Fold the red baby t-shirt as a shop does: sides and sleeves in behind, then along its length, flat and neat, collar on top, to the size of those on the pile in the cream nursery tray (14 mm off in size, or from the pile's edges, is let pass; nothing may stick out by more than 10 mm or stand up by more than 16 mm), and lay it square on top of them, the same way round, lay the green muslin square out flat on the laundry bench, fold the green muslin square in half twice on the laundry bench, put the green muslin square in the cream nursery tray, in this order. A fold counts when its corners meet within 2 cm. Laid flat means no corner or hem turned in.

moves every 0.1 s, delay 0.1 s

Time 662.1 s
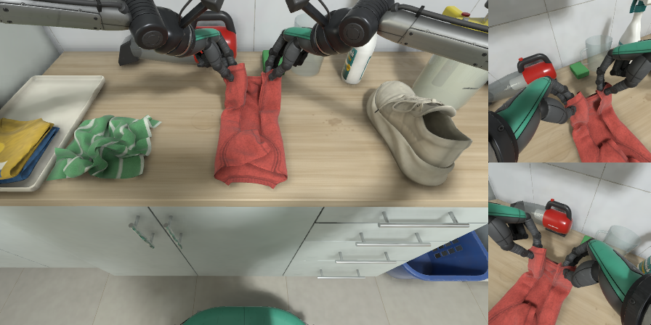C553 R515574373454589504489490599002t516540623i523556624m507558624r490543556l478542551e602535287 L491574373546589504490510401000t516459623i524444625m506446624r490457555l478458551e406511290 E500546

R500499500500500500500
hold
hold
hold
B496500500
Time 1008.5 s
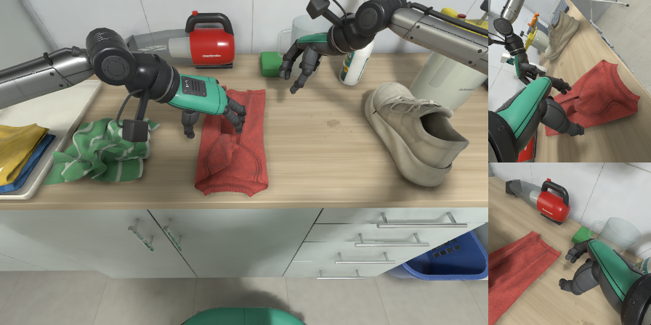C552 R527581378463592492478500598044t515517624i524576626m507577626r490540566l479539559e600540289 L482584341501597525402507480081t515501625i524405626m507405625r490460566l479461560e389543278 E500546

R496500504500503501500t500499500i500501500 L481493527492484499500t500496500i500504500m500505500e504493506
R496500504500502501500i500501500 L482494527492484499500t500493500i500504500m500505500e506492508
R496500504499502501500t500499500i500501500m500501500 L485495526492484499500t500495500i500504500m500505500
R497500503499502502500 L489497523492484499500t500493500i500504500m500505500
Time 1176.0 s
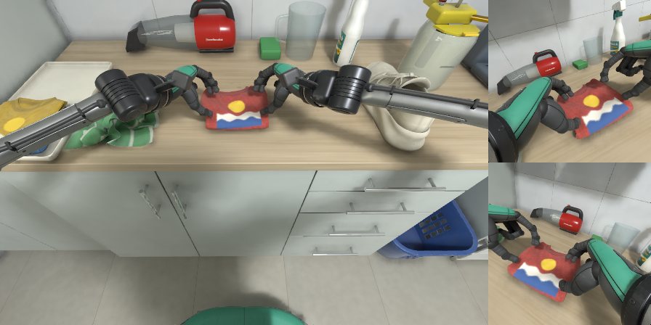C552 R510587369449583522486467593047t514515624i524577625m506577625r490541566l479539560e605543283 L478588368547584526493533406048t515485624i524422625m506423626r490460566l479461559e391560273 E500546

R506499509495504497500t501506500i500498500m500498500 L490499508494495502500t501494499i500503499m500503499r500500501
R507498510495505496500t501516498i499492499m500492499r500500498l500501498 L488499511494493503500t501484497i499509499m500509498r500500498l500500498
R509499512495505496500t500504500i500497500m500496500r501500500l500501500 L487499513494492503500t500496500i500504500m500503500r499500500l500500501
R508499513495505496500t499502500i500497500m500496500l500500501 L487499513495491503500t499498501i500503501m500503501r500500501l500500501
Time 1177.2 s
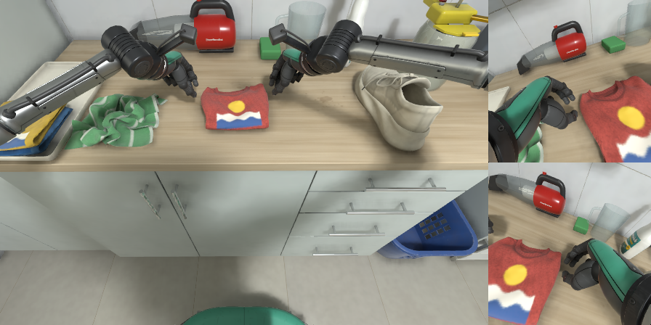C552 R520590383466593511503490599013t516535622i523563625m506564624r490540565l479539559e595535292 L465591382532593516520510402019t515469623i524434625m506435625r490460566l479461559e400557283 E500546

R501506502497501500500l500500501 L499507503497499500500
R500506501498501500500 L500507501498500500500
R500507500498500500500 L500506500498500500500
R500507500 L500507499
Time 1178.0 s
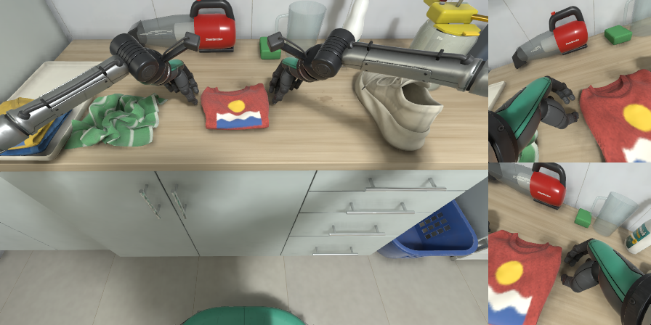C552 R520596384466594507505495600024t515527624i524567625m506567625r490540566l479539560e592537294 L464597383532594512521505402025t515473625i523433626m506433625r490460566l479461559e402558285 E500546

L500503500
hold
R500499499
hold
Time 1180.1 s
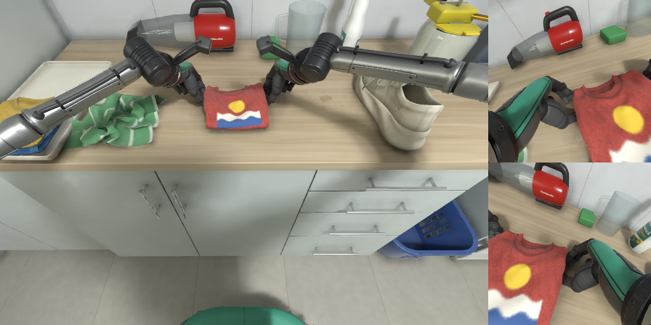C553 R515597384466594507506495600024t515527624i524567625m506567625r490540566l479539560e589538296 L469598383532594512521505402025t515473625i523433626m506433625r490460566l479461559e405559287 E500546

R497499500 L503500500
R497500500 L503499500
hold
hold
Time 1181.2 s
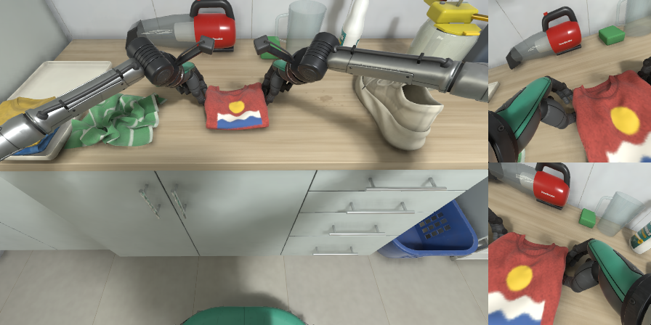C553 R515597384466594507507495600024t515527624i524567625m506567625r490540566l479539560e589538296 L470598383532594512521505402025t515473625i523433626m506433625r490460566l479461559e406559287 E500546

R504500500 L496499499
R504499500 L496499499500500500500
R503499500 L496500500
R503498500500499500500 L496499500500501500500
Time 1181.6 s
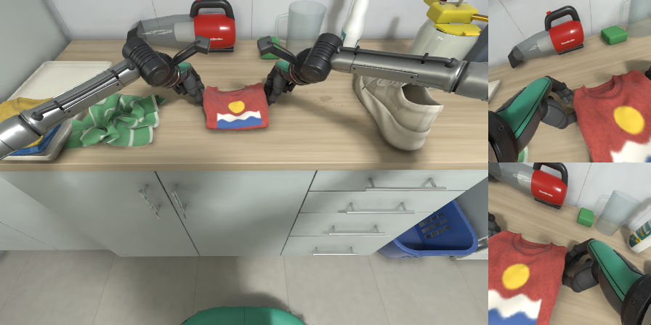C552 R516598384466594507507495600024t515527624i524567625m506567625r490540566l479539560e590537295 L468598383532594512522505403025t515473625i523433626m506433625r490460566l479461559e405559286 E500546

R504497500 L496497500
R504495500500499500500t500499500i500501500m500501500 L496495500500501500500t500501500
R504493500500498501500 L496493500500502500500
R504491501500498501500t500498501i500502500m500501500 L496491500t500502500i500499500m500499500
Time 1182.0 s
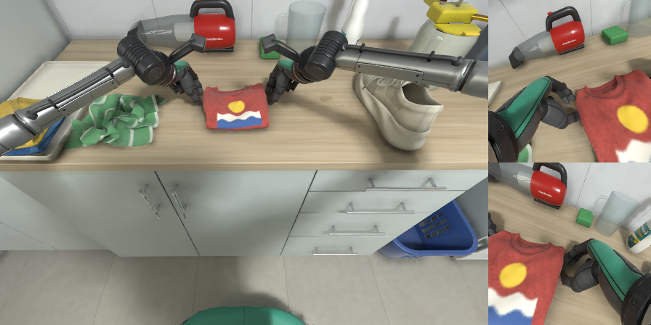C552 R518596384466594507506495600025t515527624i524567625m506567625r490540566l479539560e591537295 L467597383532594512520505402025t515473625i523433626m506433625r490460566l479461559e404558286 E500546

R504490501500498501500i500501500m500501500 L497490501500501500500
R502490500t500498500i500502500m500502500 L498490501500502500500i500498500m500498500
R501491501500499501500 L500491501500502500500t500501500
R499492502500498501500t500498500i500502500m500502500 L501492501500502500500t500501500m500498500
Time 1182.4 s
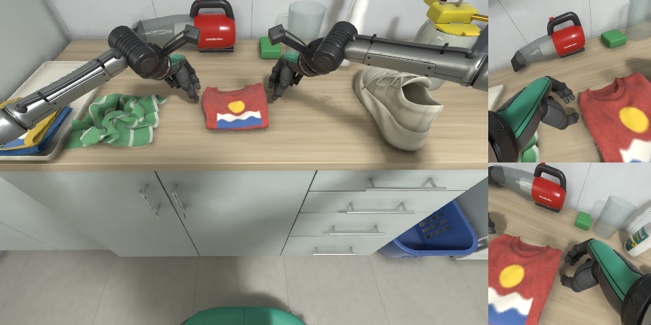C552 R519592384465593506503495600028t515525625i524568625m506568625r490540566l479539560e592536294 L465593384533594511518505402028t515475625i523432626m506432625r490460566l479461559e402557286 E500546

R498492502500497502500t500498500i500502500m500502500 L501492502500503500500t500503500i500498500m500498500
R496491502500497502500t500497500i500503500m500503500 L502492502500504499500t500502500
R495491503499496502500t501496500i500503500m500503500 L503491503499504499500t500504500i500496500m500496500
R492491504499495503500t501498500 L504491503499504499500t500501500i500499500m500499500
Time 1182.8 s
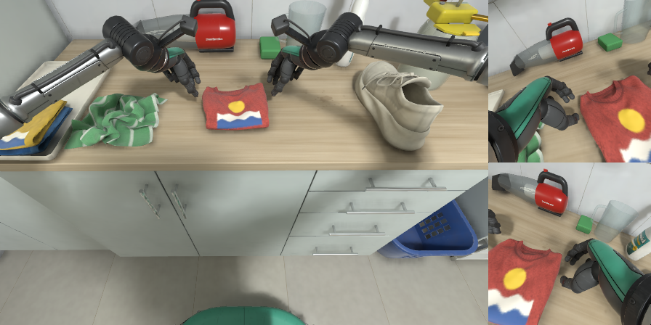C552 R518589385462592505500495600033t514523624i524571625m506571625r490540566l479539560e592535294 L466590384534594510513505401032t515477625i523430626m506429625r490460566l479461559e403556286 E500546

R491492505500495503500t500496500i500504500m500504500 L505492503500504499500t500506500i500495500m500495500
R490493504500496502500t500498500i500502500m500502500 L506492503500504499500t500502500i500499500m500499500
R489492504499496502500t500494500i500506500m500506500 L506491504500504498500t500507500i500494500m500494500
R489492504499496503500t500495500 L507492504500504498500i500495500m500495500
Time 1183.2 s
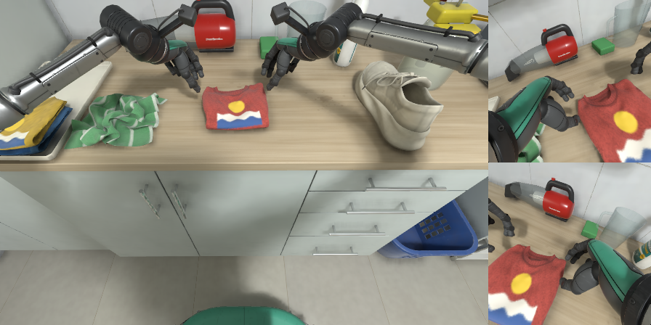C552 R514585387459591501493496600041t515519624i524575625m507575625r490540566l479539560e590535295 L468586386535593506507504400040t515481625i523426626m506425625r490460566l479461559e405554288 E500546

R493496503 L505495502
Re498497501
hold
hold
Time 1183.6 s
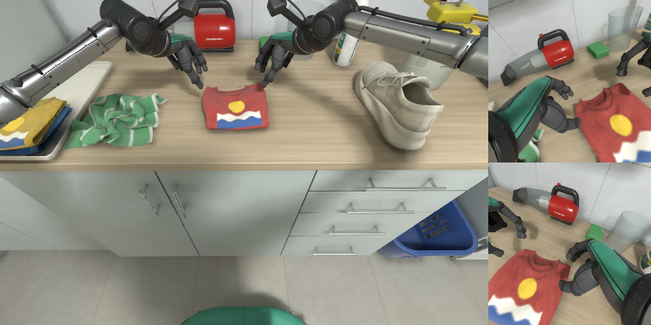C553 R511583388456590498489496599050t515514624i524579625m507580626r490540566l479539560e587535297 L470584387537593505504504400050t515486625i524421626m506421625r490460566l479461559e406554289 E500546

hold
hold
R505501499505501501500 L496502499505499499500
R509503498511501502500 L493503498510498497500
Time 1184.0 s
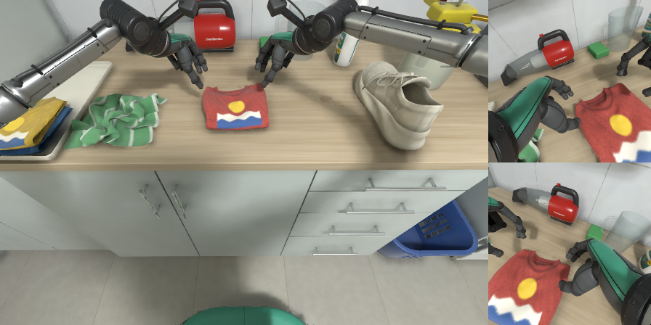C552 R511583388456590500489495599050t515514624i524579625m507580626r490540566l479539560e587535297 L470584387538592506504505400050t515486625i524421626m506421625r490460566l479461559e406554289 E500546

R509503496513501502500 L492504497512498496500
R508503496513501502500 L494503497513499497500e485507484
R506505496513501502500 L495504497513499497500
R505505497512501502500 L496504497513499498500
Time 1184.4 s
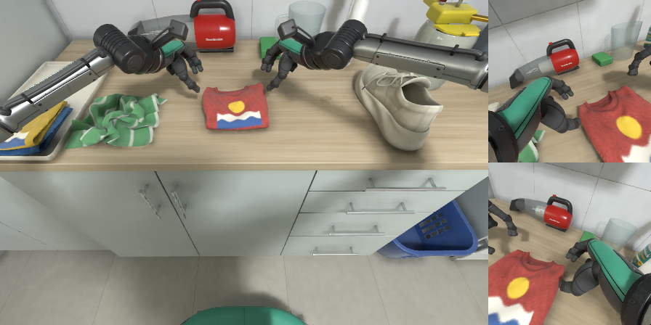C552 R515585388454587518492476597050t515514624i524580625m507580626r490540566l479539560e595537293 L467586387541588524507523403050t515486625i524421626m506420625r490460566l479461559e400557283 E500546

R503505497512500502500 L498505497513499499500
R502505498511500501500 L499504498512500499500
R501506499508500501500 L501505498508500500500
R500507499504500501500 L501506499504500500500
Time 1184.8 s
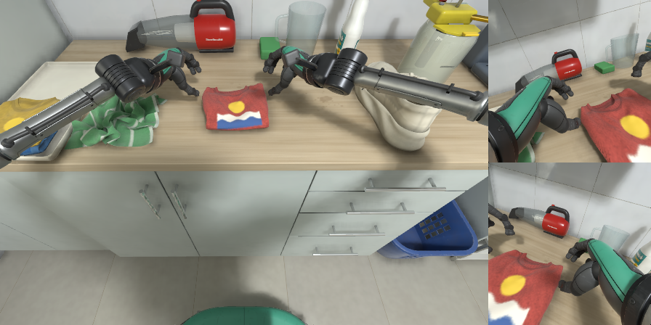C552 R517587387452582532493460591050t515514624i524580625m507580626r490540566l479539560e599545288 L466588386542582540508540409050t515486625i524421626m506420625r490460566l479461559e397563277 E500546

R499508500 L502508500
R498507500499500500500 L501508501499500500500
R498506500 L502506500
R498504500 L502504500499500500500
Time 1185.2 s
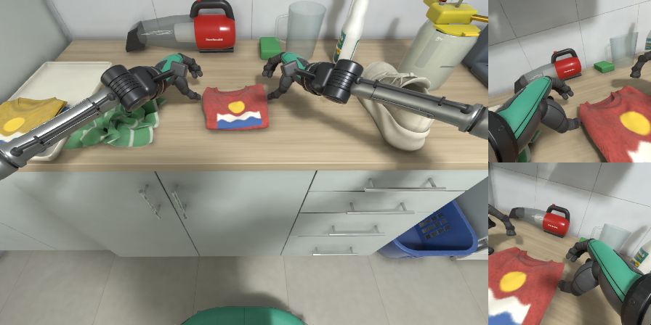C552 R516590387452581533493459591050t515514624i524580625m507580626r490540566l479539560e598549287 L467591386542581541508541409050t515486625i524421626m506420625r490460566l479461559e397565276 E500546

R498504500 L502504499
R498503500 L502503499
R498503500 L503503500
R498503500 L503503500
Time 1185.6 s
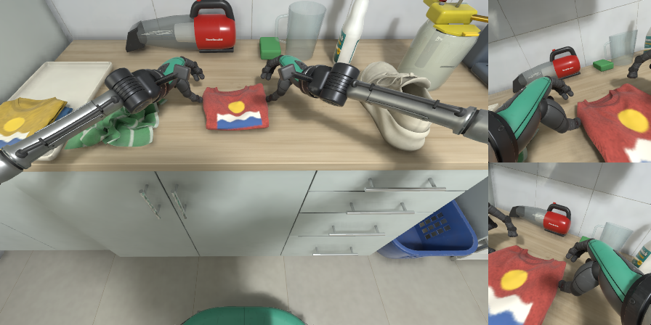C552 R515592388452581533493459591050t515514624i524580625m507580626r490540566l479539560e598550288 L468593386542581540508541409050t515486625i524421626m506420625r490460566l479461559e398566277 E500546

R497502500 L503503500
R497502499 L502502500
R498502499 L502502500
R498502500 L503502500
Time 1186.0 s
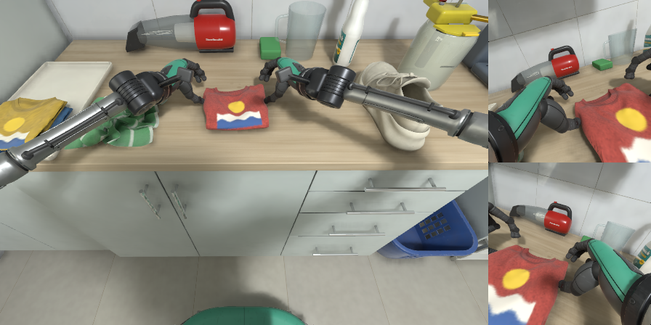C552 R514594387452581533493459591050t515514624i524580625m507580626r490540566l479539560e597552288 L469594386542582540508541409050t515486625i524421626m506420625r490460566l479461559e399567277 E500546

R498501500 L503502500
R498501500e499498502 L503502500
R497501500
R497501500 L502501499
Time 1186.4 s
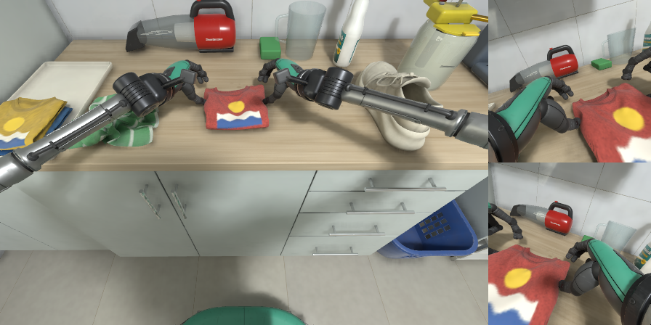C552 R513594388452581533493459591050t515514624i524580625m507580626r490540566l479539560e596552288 L470595386542582540508541409050t515486625i524421626m506420625r490460566l479461559e400567277 E500546

L503501499
R499501499 L503501500
R498500500 L502501500
R498500500 L502501500
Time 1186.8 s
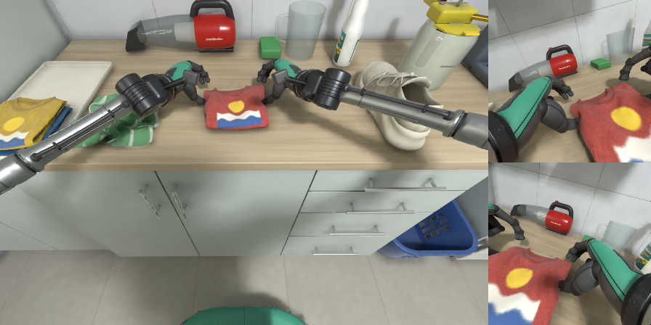C552 R512595387452581533493459591050t515514624i524580625m507580626r490540566l479539560e596552289 L471595386542582540508541409050t515486625i524421626m506420625r490460566l479461559e401568277 E500546

R498500500
L501500500t500501500
hold
R500500500
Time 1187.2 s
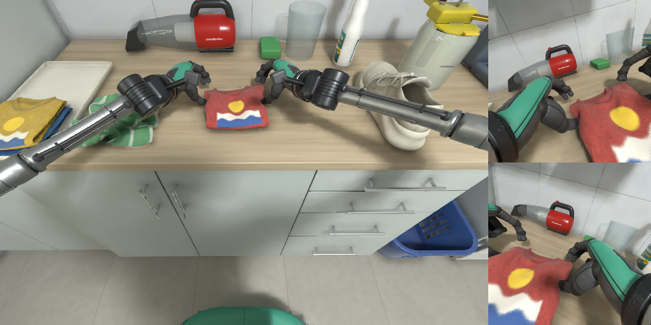C552 R512595387452581533493459591050t515514624i524580625m507580626r490540566l479539560e595552289 L472596386542582540508541409050t515486625i524421626m506420625r490460566l479461559e401568277 E500546

hold
hold
Lt501501500
Rt501499500 Lt501501499
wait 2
Lt500499500
Rt500499500
R500499500
R501498500 L498498500
R502497500 L497497500
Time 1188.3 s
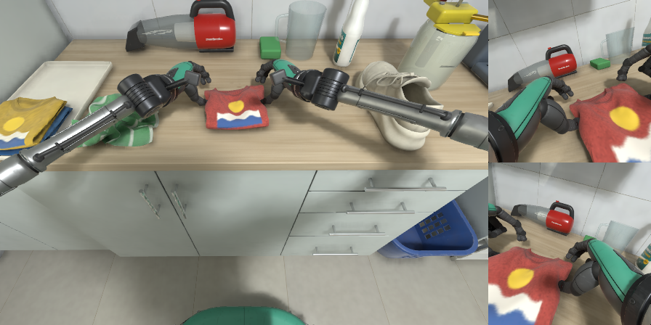C552 R512595387452581533493459591051t515513624i524580625m507580626r490540566l479539560e595552289 L472596386542582540508541409050t515486624i524421626m506420625r490460566l479461559e401568277 E500546

R503496500t500501500 L497497500
R503496499 L497497499
R504496499 L495497499
R505496500 L493496500e495494499
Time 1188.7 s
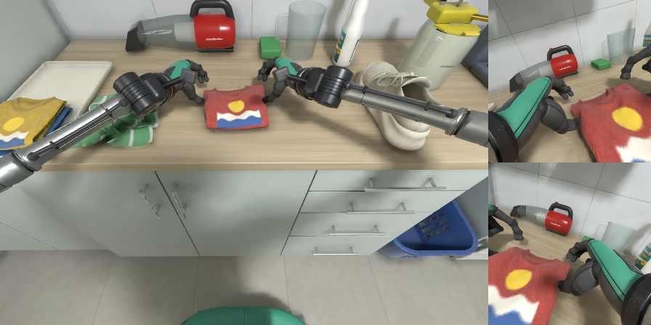C552 R513593387452581533493459591051t515514624i524580625m507580626r490540566l479539560e596551288 L470594386542582540508541409050t515486624i524421626m506420625r490460566l479461559e400568277 E500546

R506495500 L493495500e494493499
R507494500 L493495500
R506494499 L495495500
R504492500501500500500 L497492500501500500500
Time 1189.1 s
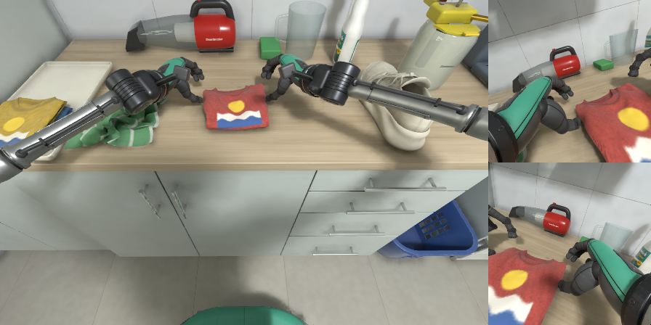C552 R516591387452581533493459591050t515514624i524580625m507580626r490540566l479539560e598549288 L467593386542581540508541409050t515486624i524421626m506420625r490460566l479461559e398565277 E500546

R502491500 L498490499
R501491500499500500500 L499490499500500500500
R499492500497500500500 L500491501498500500500
R498492501495500500500 L501493502495500500500
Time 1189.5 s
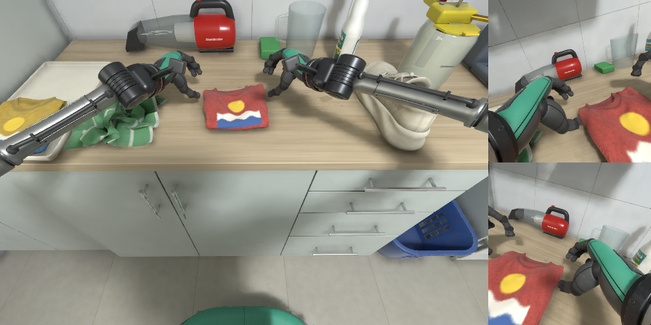C552 R517587388452581533493459591050t515514624i524580625m507580626r490540566l479539560e599547288 L467589386542581540508541409050t515486624i524421626m506420625r490460566l479461559e397564276 E500546

R496494502493499499500t500499500i500501500m500501500 L503493502492501501500t500501501i500499500m500499500
R495494504492498499500 L505493502492502502500
R493494504491497499500t500497500i500503500m500503500 L507494503491502502500t500503501i500497500m500497500
R490494504490497499500 L508494504490502502500t500502500
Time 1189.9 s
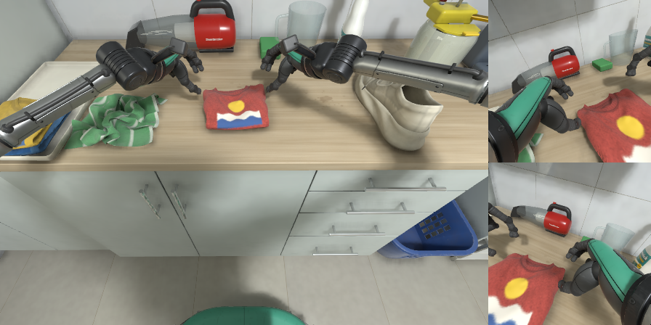C552 R515585388452585523491469595052t515513624i524580625m507580626r490540566l479539560e597540291 L468586387541586531506531405052t515487625i524420626m506420625r490460566l479461559e398560280 E500546

R488494506490497500500t500496500i500504500m500504500e481481513 L510493504490503503500t500504500i500496500m500496500
R486495506490497500500 L511494505490503504500
R488496504492498499500 L509496504492502504500
R494498502496499500500 L505498501496501502500
